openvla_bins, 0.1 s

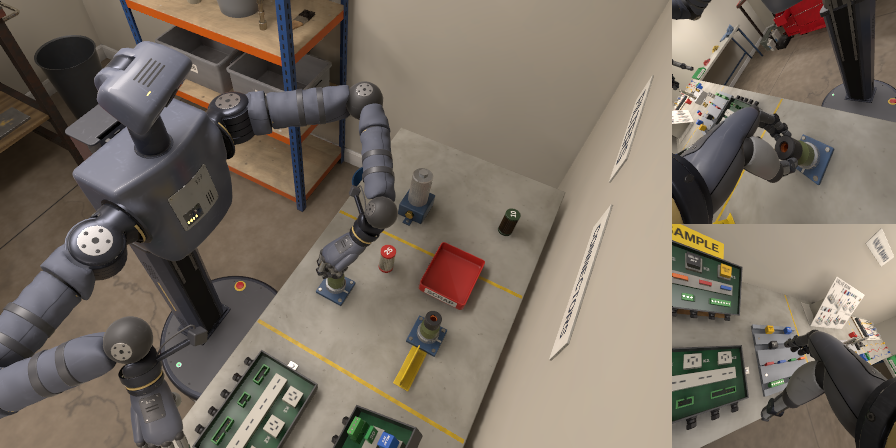R -278 373 846, 0 59 81, 35 76 -55, 96, tips 15 -12 123, 21 106 124, 4 106 125, -13 107 122, -28 104 102. L 0 112 1193, 0 59 81, 92 -32 24, 31, tips 16 -23 124, 24 -69 125, 6 -69 125, -10 -43 56, -22 -42 51. Base. Camera 1141, 0 -59 -81

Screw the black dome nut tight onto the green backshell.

128 128 128 128 128 128 255 128 128 128 128 128 128 128 128 128 128 128 128 128 128 128 128 128 128 128 153 164 42 128 128 128 128 128 128 128 128 128 128 128 128 128 128 128 128 128 128
